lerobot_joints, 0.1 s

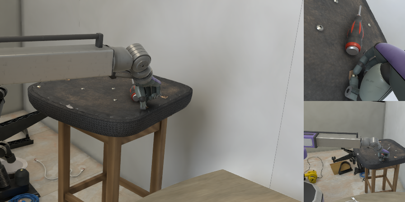R joints -51 88 316 24 -57 -57, 558 730 196, 17 2 -99, -12 99 0, 0, tips 18 37 103, 20 57 103, 6 35 83, -8 30 75, -18 32 67. Torso joints 431. Camera 964 -712 783, -24 90 -35, 96 28 7
{"j1.pos": -50.8, "j2.pos": 87.6, "j3.pos": 315.6, "j4.pos": 24.1, "j5.pos": -56.9, "j6.pos": -57.2, "grip.pos": 0, "thumb_x.pos": 17.5, "thumb_y.pos": 36.5, "thumb_z.pos": 103.2, "index_x.pos": 19.8, "index_y.pos": 57.2, "index_z.pos": 103.1, "middle_x.pos": 6.3, "middle_y.pos": 34.7, "middle_z.pos": 82.9, "ring_x.pos": -8.4, "ring_y.pos": 30.5, "ring_z.pos": 75.2, "little_x.pos": -17.9, "little_y.pos": 31.8, "little_z.pos": 67.4, "t1.pos": 431.0}

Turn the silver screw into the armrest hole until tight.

{"j1.pos": -52.1, "j2.pos": 87.4, "j3.pos": 304.4, "j4.pos": 15.9, "j5.pos": -52.6, "j6.pos": -37.6, "grip.pos": 0, "thumb_x.pos": 18.3, "thumb_y.pos": 39.2, "thumb_z.pos": 102.5, "index_x.pos": 19.9, "index_y.pos": 54.4, "index_z.pos": 102.1, "middle_x.pos": 6.3, "middle_y.pos": 34.3, "middle_z.pos": 80.8, "ring_x.pos": -8.4, "ring_y.pos": 29.9, "ring_z.pos": 72.2, "little_x.pos": -17.0, "little_y.pos": 31.8, "little_z.pos": 66.0, "t1.pos": 430.8}
